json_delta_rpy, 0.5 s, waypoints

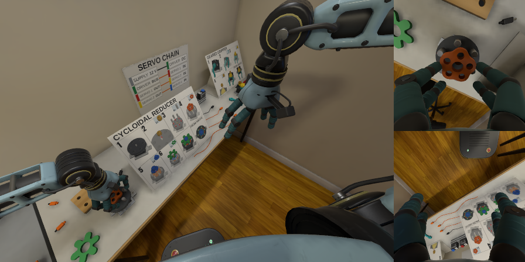R 344 -224 350, 0 0 -100, 0 100 0, 112, tips 19 -66 131, 19 66 131, -19 66 131, -19 -66 131. L 345 217 106, 0 0 -100, 91 -42 0, 53, tips 19 34 131, 19 -35 131, -19 -31 131, -19 32 131. Base. Camera 127 -20 629, 63 -17 -76, -26 -96 0

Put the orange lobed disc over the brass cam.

{"right": {"position": {"x": 0.3, "y": -0.2, "z": -0.1}}, "left": {"position": {"x": 0.9, "y": -2.1, "z": -8.9}, "rotation": {"roll": 0.0, "pitch": 0.1, "yaw": 1.0}, "grip": 0.34, "thumb": {"thumb_x": 0.0, "thumb_y": -2.2, "thumb_z": -0.2}, "index": {"index_x": 0.0, "index_y": 3.4, "index_z": -0.1}, "middle": {"middle_x": 0.0, "middle_y": 0.2, "middle_z": 0.0}, "ring": {"ring_x": 0.0, "ring_y": 0.1, "ring_z": 0.1}}, "base": {"forward": 0.1, "left": 0.0, "turn_left": 0.0}}
